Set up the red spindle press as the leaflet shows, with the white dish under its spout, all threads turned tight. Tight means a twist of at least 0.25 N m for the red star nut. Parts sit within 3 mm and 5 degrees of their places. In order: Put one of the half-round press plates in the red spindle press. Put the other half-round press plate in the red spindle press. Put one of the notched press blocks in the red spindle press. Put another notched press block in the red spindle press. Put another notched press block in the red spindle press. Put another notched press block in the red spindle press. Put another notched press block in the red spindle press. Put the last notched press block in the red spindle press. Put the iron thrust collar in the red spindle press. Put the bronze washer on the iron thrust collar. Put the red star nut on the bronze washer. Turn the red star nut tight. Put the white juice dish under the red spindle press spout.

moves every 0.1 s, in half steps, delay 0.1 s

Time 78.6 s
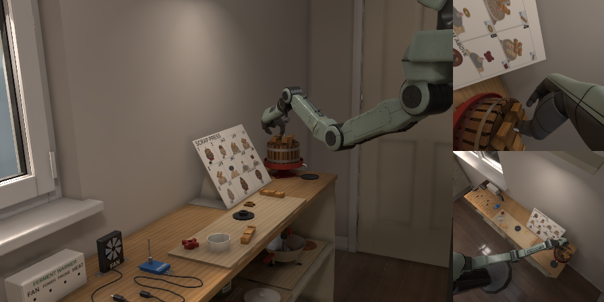C513 R553596769525579556410498543022t520527648i520585650m508552589r487548579e604583658

R486484407489488520500
R486494400486486526500
R484502398486484527500
R484508398484486527500
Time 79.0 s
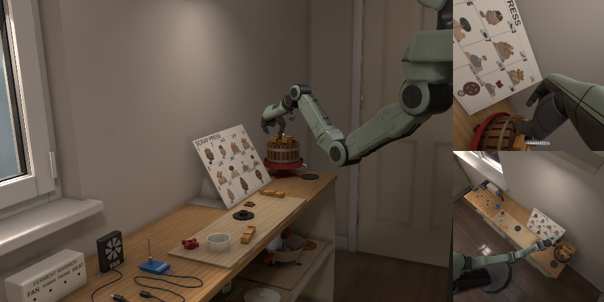C513 R549593747506585552407485535023t520527648i520585650m508552590r487548579e606596651

R484512398480488526500
R482516398480488526500
R482520399480490524500
R480522399479492522500
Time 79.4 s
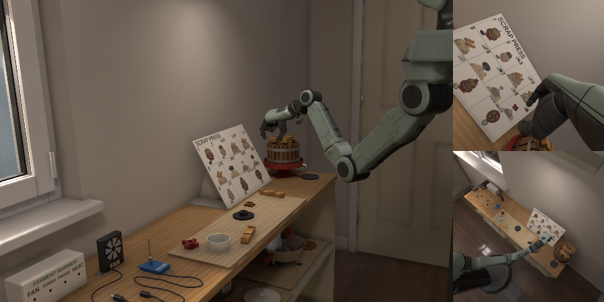C513 R544595724484590541409470529023t520527648i520585650m508552590r487548579e611608642

R480522399477494519500
R479526401476494517500
R477528401474494515500
R477528401475494513500
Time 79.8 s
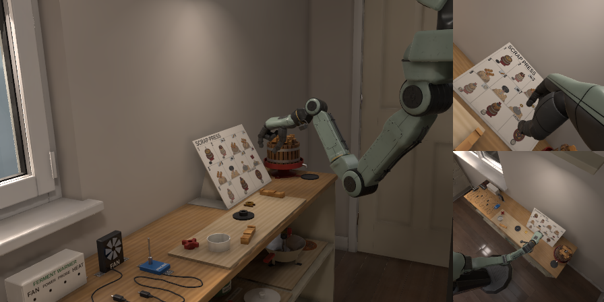C513 R539601701469592525413462530023t520527648i520585650m508552590r487548579e615618631

R477528401475496511500
R477530403474496508500
R479532403472494506500
R478532405470494504500
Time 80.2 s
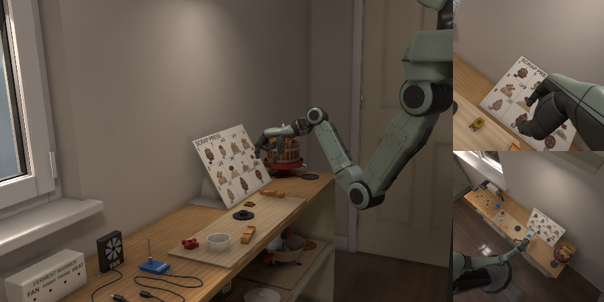C513 R533608676461592504414462536023t520527648i520585650m508552590r487548579e617627617

R477530404471494502500
R477532404471494500500
R476534406470492497500
R476534406470490495500
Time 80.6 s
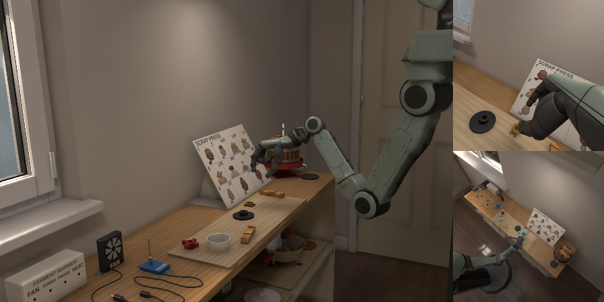C513 R528615653462591482413471539023t520527648i520585650m508552590r487548579e619631608

R476534406469490493500
R476536406470488489500
R474536408470486489500
R474538408470484489500
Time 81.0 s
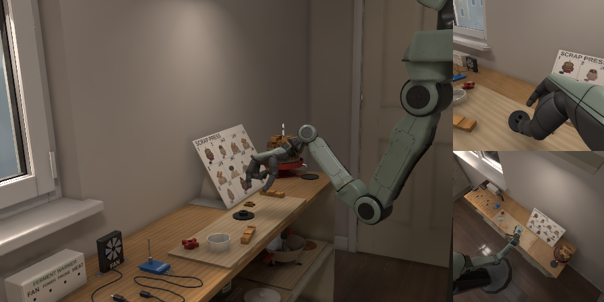C513 R522623631471586458408486536023t520527648i520585650m508552590r487548579e618632602

R476540408472484488500
R479538413477486491500
R482536418485490495500
R488530436493494496500
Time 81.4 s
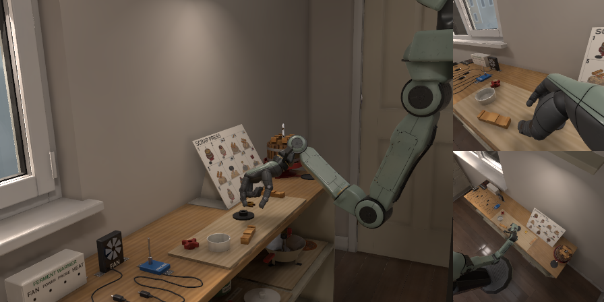C513 R518630613481580443404498528023t520527648i520585650m508552590r487548579e617633598

R495522460
R498510481498500500500
R499504494
hold
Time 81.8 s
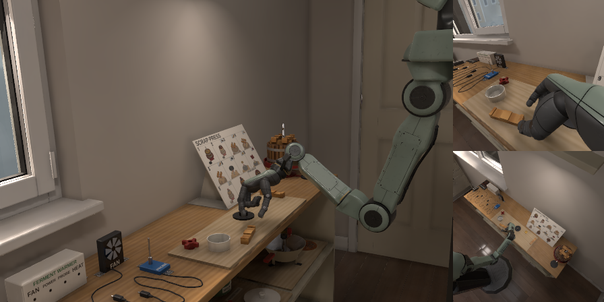C513 R517634605484579440404500527023t520527648i520585650m508552590r487548579e619635593

hold
hold
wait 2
R497506487
R494516474
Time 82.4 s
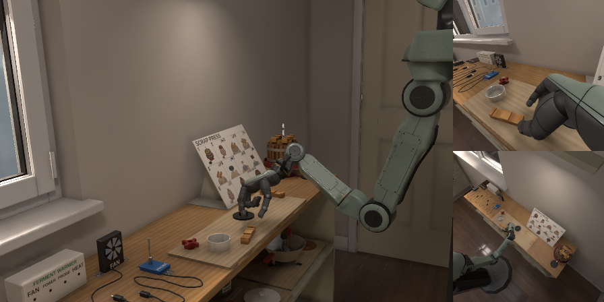C513 R517634605483578440404500527023t520527648i520585650m508552590r487548579e619635593

R492526463
R490532461502502500500
R493530468
R495522478t500501500i500498500
